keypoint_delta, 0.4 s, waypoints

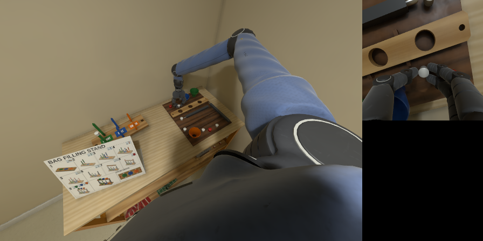R -20 832 807, 1 100 0, -99 1 -17, 20, tips 0 -22 176, 15 20 178, -15 20 178. Base. Head -31 53. Camera 866, 0 80 60, 100 0 0

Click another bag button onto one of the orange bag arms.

R500500500489499497512499501t500509497i500493498m500493498 B500500500
